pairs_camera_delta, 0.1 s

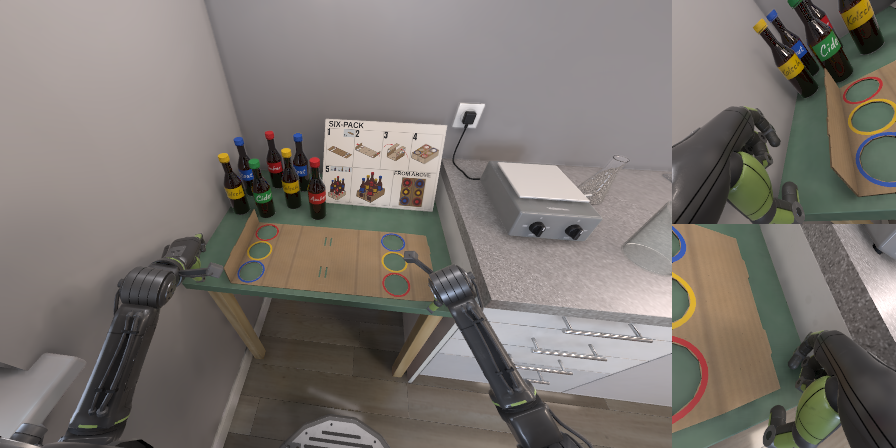R 279 209 668, -5 73 68, 77 -41 50, 30, tips 16 18 106, 15 81 111, 6 44 74, -10 40 66, -22 39 59. L -348 100 655, -7 43 90, 20 89 -41, 28, tips 16 -17 107, 16 -77 107, 6 -44 75, -10 -40 66, -22 -39 59. Base. Head 6 45. Camera 626, 0 -71 -71

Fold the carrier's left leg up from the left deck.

R: position x=+1 y=-3 z=-1 rotation rx=-0.1 ry=+0.0 rz=+0.1 grip=-2 thumb thumb_x=+0 thumb_y=+0 thumb_z=+0 index index_x=+1 index_y=-4 index_z=-3 middle middle_x=+0 middle_y=+0 middle_z=+0 ring ring_x=+0 ring_y=+0 ring_z=+0 little little_x=+1 little_y=+0 little_z=+0 | L: position x=-1 y=-2 z=-1 rotation rx=+0.2 ry=-0.1 rz=-0.1 grip=+1 thumb thumb_x=+0 thumb_y=+0 thumb_z=+0 index index_x=+0 index_y=+0 index_z=+0 middle middle_x=+0 middle_y=+0 middle_z=+0 ring ring_x=+0 ring_y=+0 ring_z=+0 little little_x=+0 little_y=+0 little_z=+0 | base forward=+0 left=+0 turn_left=+0.0
